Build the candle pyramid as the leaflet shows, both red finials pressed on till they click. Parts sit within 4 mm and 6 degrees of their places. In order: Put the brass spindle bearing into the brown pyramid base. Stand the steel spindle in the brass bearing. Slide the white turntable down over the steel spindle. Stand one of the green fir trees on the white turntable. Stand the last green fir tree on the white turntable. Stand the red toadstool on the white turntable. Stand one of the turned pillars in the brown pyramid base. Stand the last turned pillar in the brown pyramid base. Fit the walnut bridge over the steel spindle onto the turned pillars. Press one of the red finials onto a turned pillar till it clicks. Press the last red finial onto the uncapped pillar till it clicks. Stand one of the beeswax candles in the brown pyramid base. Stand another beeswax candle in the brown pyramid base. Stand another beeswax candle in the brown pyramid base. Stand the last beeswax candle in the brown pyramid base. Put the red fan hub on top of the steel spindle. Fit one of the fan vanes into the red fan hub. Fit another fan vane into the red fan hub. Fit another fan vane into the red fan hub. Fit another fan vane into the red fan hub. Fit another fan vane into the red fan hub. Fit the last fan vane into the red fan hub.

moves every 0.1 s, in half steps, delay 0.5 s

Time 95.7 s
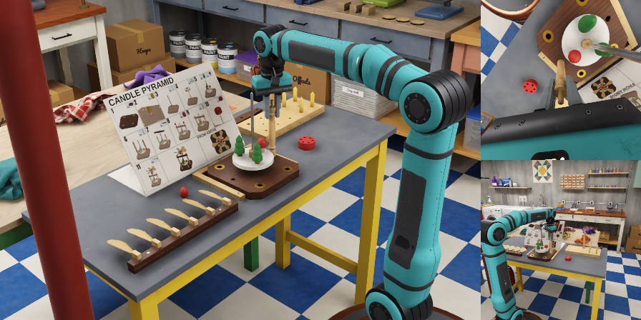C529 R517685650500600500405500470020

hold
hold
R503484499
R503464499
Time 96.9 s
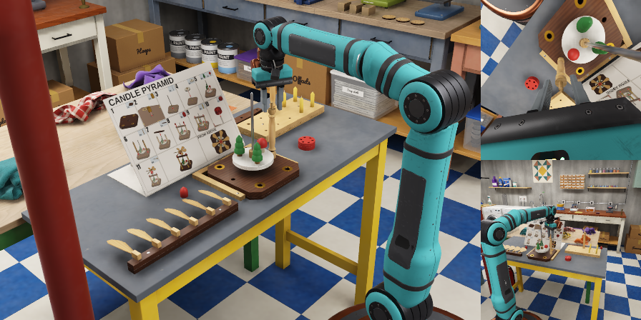C529 R517674651500600500405500470036

R508484620
R508484620
R508486620
R508486620
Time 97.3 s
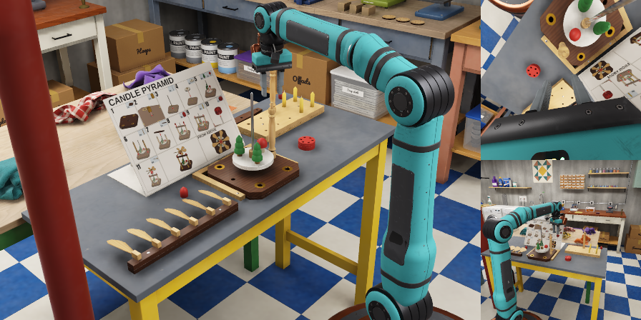C529 R518669668500600500405500470040

R506486619501500498504
R506486619
R506488619502500501504
R506488619502500501500
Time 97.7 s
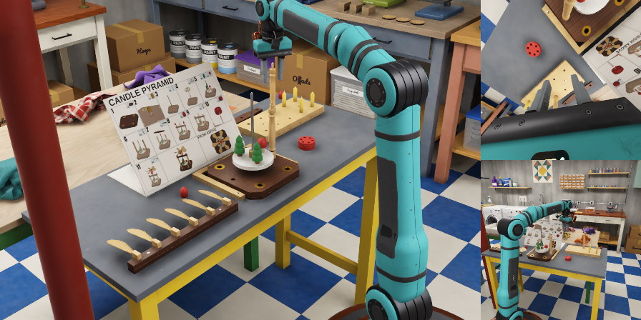C529 R520667693500600499405500470040

R505490611
R503498595
R503506570
R504510545
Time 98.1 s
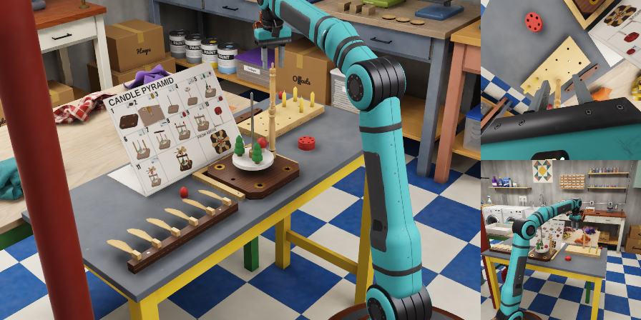C529 R521665713500600499405500470045

R501512523
R499512510
R499508502
hold
